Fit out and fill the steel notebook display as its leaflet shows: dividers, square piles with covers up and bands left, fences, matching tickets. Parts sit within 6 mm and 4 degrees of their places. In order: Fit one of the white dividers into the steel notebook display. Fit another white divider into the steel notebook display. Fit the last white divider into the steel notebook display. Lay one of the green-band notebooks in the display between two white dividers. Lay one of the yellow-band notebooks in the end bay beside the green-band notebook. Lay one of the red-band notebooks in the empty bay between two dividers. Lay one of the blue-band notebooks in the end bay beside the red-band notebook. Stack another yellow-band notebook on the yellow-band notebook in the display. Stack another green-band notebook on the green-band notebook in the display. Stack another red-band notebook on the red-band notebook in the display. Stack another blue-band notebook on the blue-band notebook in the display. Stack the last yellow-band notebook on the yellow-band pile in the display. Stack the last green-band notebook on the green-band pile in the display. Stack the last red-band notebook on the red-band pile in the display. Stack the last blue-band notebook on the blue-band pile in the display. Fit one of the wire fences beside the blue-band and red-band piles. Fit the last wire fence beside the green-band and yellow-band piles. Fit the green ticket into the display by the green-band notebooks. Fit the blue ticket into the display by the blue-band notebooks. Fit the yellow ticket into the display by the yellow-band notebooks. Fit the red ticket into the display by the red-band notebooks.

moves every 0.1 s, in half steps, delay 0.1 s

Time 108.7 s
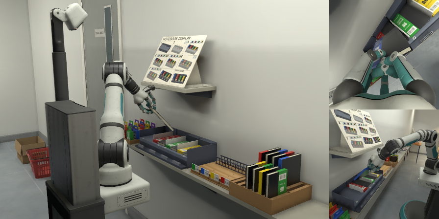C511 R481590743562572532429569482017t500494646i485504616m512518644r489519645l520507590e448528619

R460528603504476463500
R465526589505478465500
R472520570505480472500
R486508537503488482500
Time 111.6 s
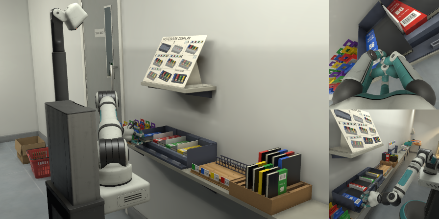C511 R464638763578538550466592483020t500496644i485504616m512521646r489522646l520507590e433562645

Rt500501499m503502499r497503499
Rt500488503m505505499r494505499
Rm506504499r493503499
Rt500488503m507505500r491504500
Rt500487502i497502496m503502501r497501501
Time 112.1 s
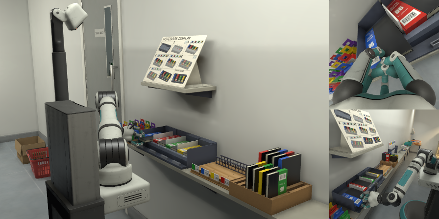C511 R464639763578538550465592483031t500487646i485504616m516524645r485525645l520507590e433562646

Rt500487502m500500501r500500501
Rt500492500
Rt500499499r501498501
Rt500502498
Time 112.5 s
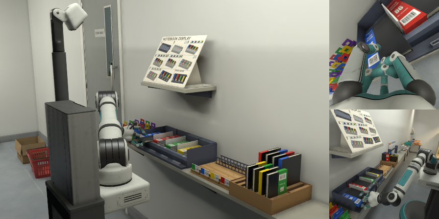C511 R464639763577539550465592483044t500474649i485504617m519526646r482526646l520507590e433562645

Rt500502499r500499500
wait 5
R501496498
hold
hold
hold
R489502489
R476504480
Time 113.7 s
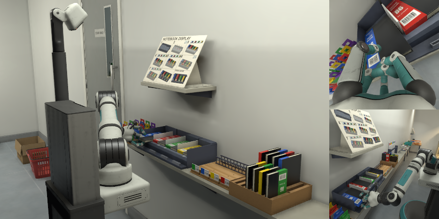C511 R464639763577539550465592483041t500475647i485504617m518525646r482525646l520507590e433562645

R470498475
R475490472499504498500
R490476472498510499500
R504468478495514497500
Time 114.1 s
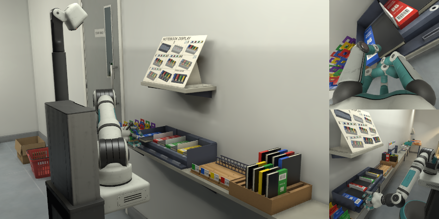C511 R459639758578538549465592483041t500475647i485504617m518525646r482525646l520507590e430560644

R520472490495512497500
R530484504496508499500
R535490515
R536496519
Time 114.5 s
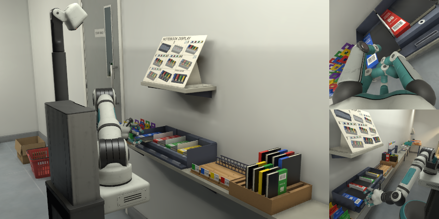C511 R462634756582539541465592482041t500475647i485504617m518525646r483525646l520507590e431559643

R537498521r499499500
R535498519r498499501
R527498515
R522496511
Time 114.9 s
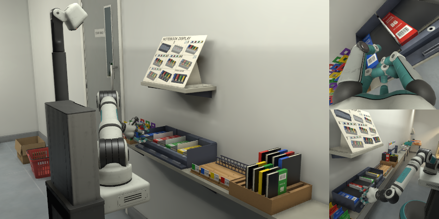C511 R470634761583539541465592482041t500475647i485504617m518525646r482525647l520507590e435562646

R512496505
Rr499501501
Rr498501501
Rr497500501
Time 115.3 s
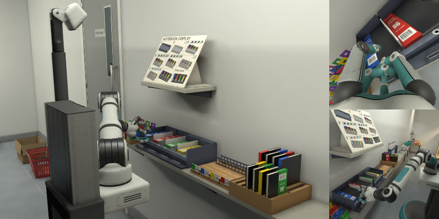C511 R472633763582540541465592482041t500475647i485504617m518525646r483525647l520507590e436563646

R501496498r496500500
R483486484504502499500r495500500
R464476469507504502500r495499500
R470476461518512512500r500499500
R496482457533524520500r503500500
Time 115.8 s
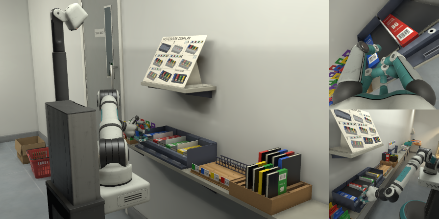C511 R468631760582539541464592485043t500475647i485504617m518525646r479525647l520507590e434560644

R530482437543540527500
R555480416550554530500
R570478403549558528500r501500500
R578478399544558525500
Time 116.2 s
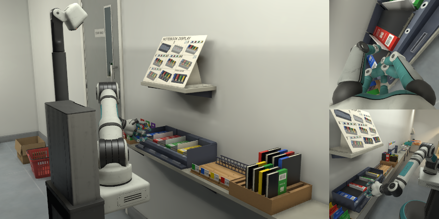C511 R473627746585543531449582525042t500475647i485504617m518525646r481525647l520507590e436550639

R579478397541556522500
R579478397540556518500
R579478397537556514500
R579480397537556513500
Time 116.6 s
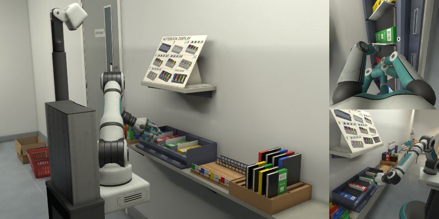C511 R490623724586551510457558570042t500475647i485504617m518525646r482525647l520507590e444538630

R578482395539556512500
R580482394538556510500
R580482394536556509500
R578484395535554507500
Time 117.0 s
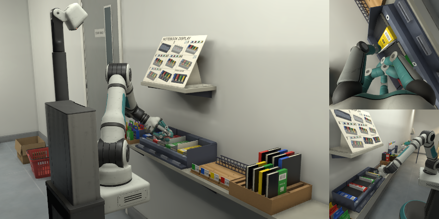C511 R507620700581558491488530595042t500475647i485504617m518525646r482525647l520507590e452529620

R578484395537556504500
R578484393536558502500
R576486393535558500500
R576488393535558498500
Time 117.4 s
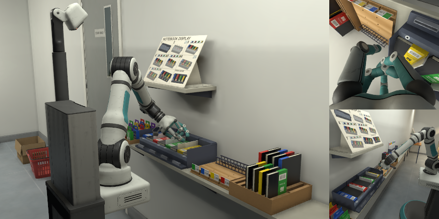C511 R523617680573565478524506597042t500475647i485504617m518525646r482525647l520507590e459522608

R576488393535560498500
R577486395532560497500
R577486395532562495500
R577488395533564493500
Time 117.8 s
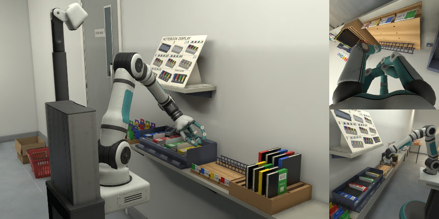C511 R541615654559573465568479571042t500475647i485504617m518525646r482525647l520507590e465518597

R578488393533564493500
R578488393531564491500
R578488395530566489500
R579486397530568489500
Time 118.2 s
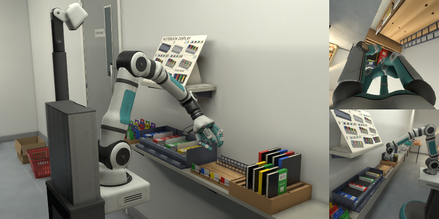C511 R558613630544580459590463523042t500475647i485504617m518525646r482525647l520507590e470516589

R578486395530568489500
R578486393532568487500
R578486393532566487500
R577486395531564485500
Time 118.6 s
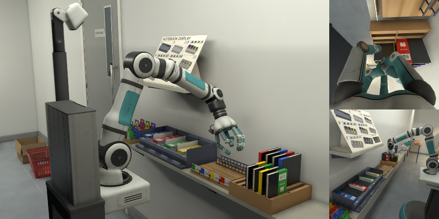C511 R575611607529587460583457466042t500475647i485504617m518525646r482525647l520507590e477517583

R567486404527558486500
R551488421521548488500
R529494455512528492500
R508496485
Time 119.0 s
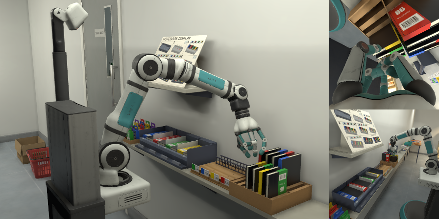C511 R589608589521592467558461428042t500475647i485504617m518525646r482525647l520507590e484519578

hold
hold
hold
hold
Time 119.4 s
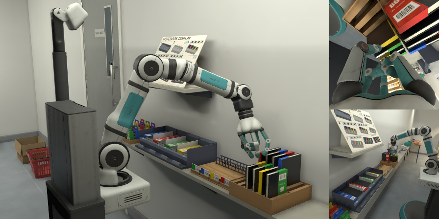C511 R591608585521593469551463423042t500475647i485504617m518525646r482525647l520507590e485519577

hold
R498500501
hold
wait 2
R498514499
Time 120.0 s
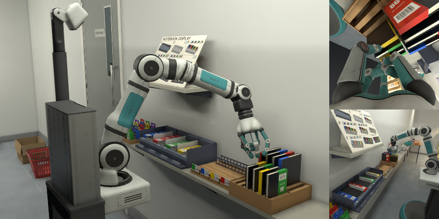C511 R591608585521593469551462423042t500475647i485504617m518525646r482525647l520507590e485519577

R498530499
R498534499
R498530499
R498526499
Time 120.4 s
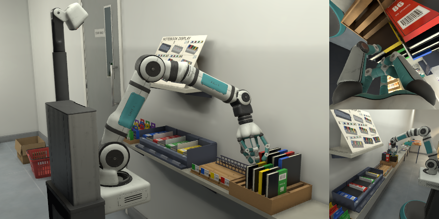C511 R591615586521593469551462423042t500475647i485504617m518525646r482525647l520507590e486520578

R498526499
R499528498
R499526498
R499514498
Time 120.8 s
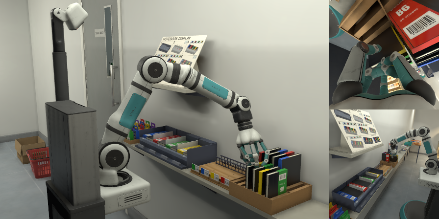C511 R591621585521593469551462423042t500475647i485504617m518525646r482525647l520507590e488521578

R498502499
Rm501499501
hold
Rt500510500m496494501r504494501
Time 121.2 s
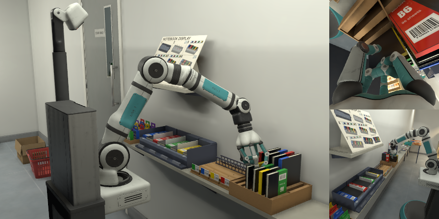C511 R591622586521593469551462423041t500475647i485504617m518525646r482525647l520507590e489521579

Rt500516497
Rt500518494m491489495r508489495
Rt500521490m491488493r509488493
Rt500520488m491488493r509488493
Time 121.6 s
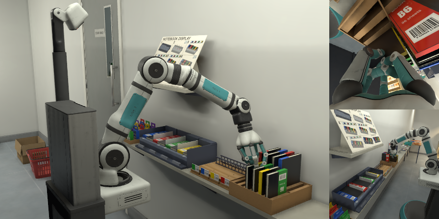C511 R591622586521593469551462423021t500490644i485504617m513518646r487518646l520507590e489521579

R499498498t500520488m492488492r509488492
Rt500523482r508488492
Rt500523484
hold
Rr508486492
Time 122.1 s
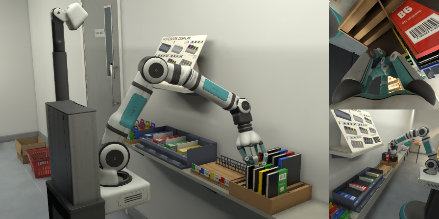C511 R591622586521593469551463423019t500494645i485504617m512520646r488520646l520507590e489521579

Rt500521484m493484492
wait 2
R499466498
R499436498
R498422499
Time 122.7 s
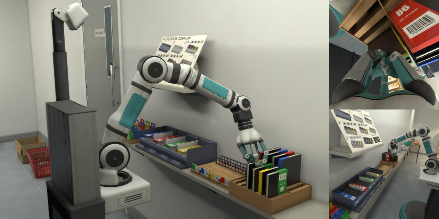C511 R591618586521593469551463423020t500495645i485504617m512521646r488521646l520507590e488521578

R498424499
R491430505496494499500
R478444517491486496500
R454464544486474494500
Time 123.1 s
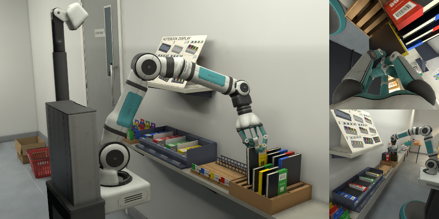C511 R589602586523592468554461425019t500495645i485504617m512520646r488521646l520507590e483518577

R433480571481466491500
R427488593482462486500
R428492605485460483500
R433494610491458482500
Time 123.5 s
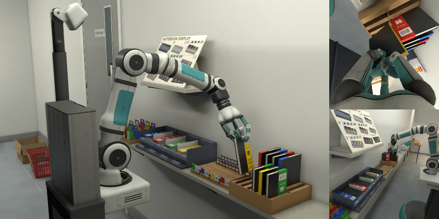C511 R576598604540585464566447447019t500495645i485504617m512520646r489521646l520507590e469514577

R437494609495458481500
R437494609496458478500
R437496609498456478500
R437496609500454479500
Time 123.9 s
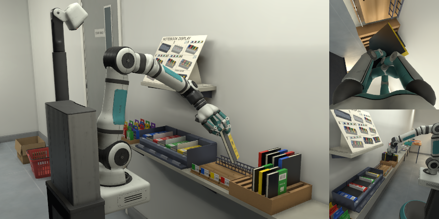C511 R563597629562575476570433473019t500495645i485504617m513520646r489521646l520507590e459512576

R437496607500454479500
R437496607500452479500
R436496605502452479500
R434498604503452481500
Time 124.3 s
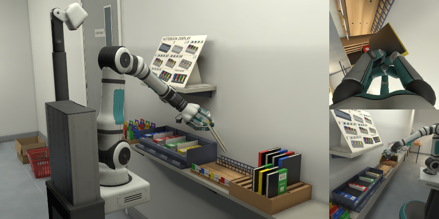C511 R549596655578563501563422498019t500495645i485504617m513520646r489521646l520507590e454512575

R434500604503450482500
R433506602504450484500
R434514598503452487500
R441524585500456492500
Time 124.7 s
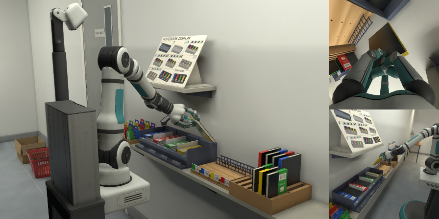C511 R534597679579552532549415518019t500495645i485504617m513520646r489521646l520507590e453512576

R452528567499464496500
R474516534499480498500
R494504508
hold
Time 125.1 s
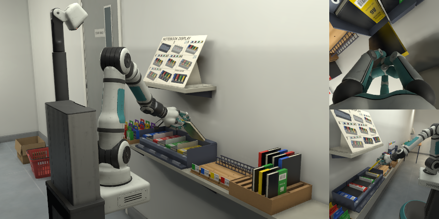C511 R525602692572550547541414528019t500495645i485504617m513520646r489521646l520507590e454512582

hold
hold
hold
hold
R503496495
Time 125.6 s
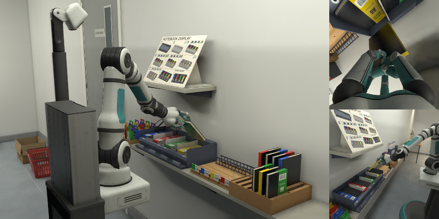C511 R525602692572550547542414528019t500495645i485504617m513520646r489521646l520507590e454512582

hold
hold
hold
R499520496504500501500
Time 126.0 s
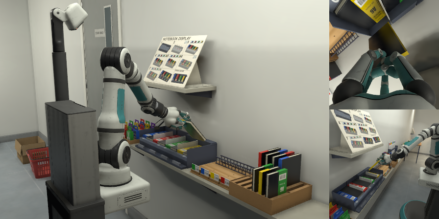C511 R526601691572550547542414528019t500495645i485504617m513520646r489521646l520507590e454512581

R497544497509502504500
R498552499
R497548497
R489544491501500498500
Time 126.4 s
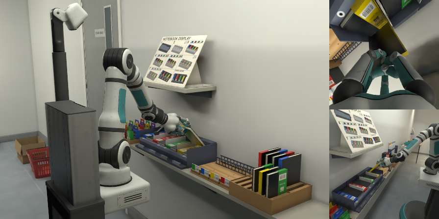C511 R525611691572550549543413524019t500495645i485504617m513520646r489521646l520507590e456513586

R481538485503500497500
R476538480505500495500
R473544478505500495500
R476550482503500495500
